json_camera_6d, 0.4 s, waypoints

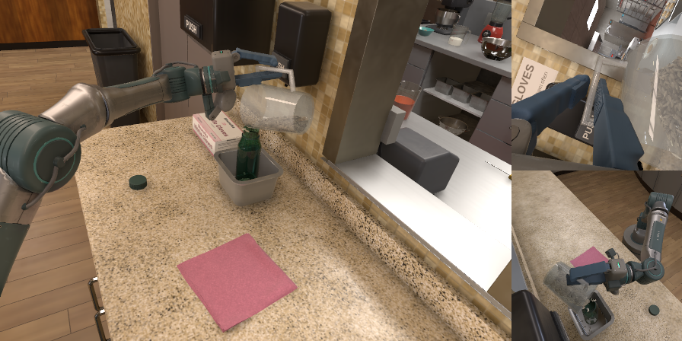R 49 -239 848, 99 -15 7, 9 85 53, 13. Camera 668, 9 -82 -57
{"arm": {"position": [0.049, -0.239, 0.848], "rotation": [0.134, 0.514, -0.847, 0.090, 0.845, 0.527], "gripper": 0.013}}

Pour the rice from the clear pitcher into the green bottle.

{"arm": {"position": [0.031, -0.225, 0.827], "rotation": [0.180, 0.652, -0.737, 0.225, 0.702, 0.676], "gripper": 0.000}}
